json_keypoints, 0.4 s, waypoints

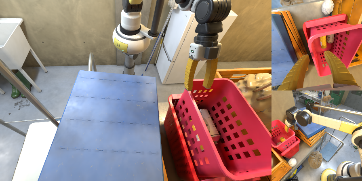R 471 662 442, 26 37 -89, -71 69 8, 55. Camera 892 625 836, -51 -28 -81, -60 80 10
{"arm": {"points": [440.1, 616.6, 549.0, 498.0, 635.4, 439.0, 444.2, 687.7, 445.4]}}

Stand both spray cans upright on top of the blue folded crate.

{"arm": {"points": [462.1, 622.6, 488.6, 520.1, 641.8, 378.7, 466.7, 693.9, 385.1]}}
